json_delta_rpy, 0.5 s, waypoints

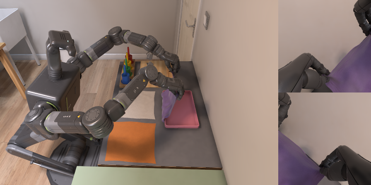R 702 22 211, 25 6 -97, 94 22 26, 0, tips 16 45 124, 22 53 127, 5 50 126, -12 46 122, -28 49 109. L 687 215 211, 26 -3 -97, -96 14 -26, 0, tips 14 -43 125, 25 -49 125, 7 -50 125, -10 -43 56, -22 -42 51. Base. Camera 633 -726 891, -12 73 -67, 99 14 -4

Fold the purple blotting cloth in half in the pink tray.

{"right": {"position": {"x": 44.7, "y": 2.6, "z": -18.7}, "rotation": {"roll": 1.5, "pitch": -5.6, "yaw": -0.1}, "thumb": {"thumb_x": 3.1, "thumb_y": 31.5, "thumb_z": -17.3}, "index": {"index_x": -3.2, "index_y": -21.7, "index_z": -9.9}, "middle": {"middle_x": 0.9, "middle_y": -12.0, "middle_z": -6.6}, "ring": {"ring_x": 0.0, "ring_y": 0.1, "ring_z": 0.1}, "little": {"little_x": 0.1, "little_y": 0.0, "little_z": 0.0}}, "left": {"position": {"x": 44.4, "y": 4.6, "z": -17.9}, "rotation": {"roll": -1.1, "pitch": -5.8, "yaw": -0.3}, "thumb": {"thumb_x": 5.0, "thumb_y": -33.3, "thumb_z": -17.8}, "index": {"index_x": -7.1, "index_y": 15.9, "index_z": -7.1}, "middle": {"middle_x": -1.8, "middle_y": 15.6, "middle_z": -9.6}, "ring": {"ring_x": 0.1, "ring_y": 0.3, "ring_z": 0.0}, "little": {"little_x": 0.7, "little_y": 0.9, "little_z": 0.8}}, "base": {"forward": 0.0, "left": 0.3, "turn_left": 0.0}}
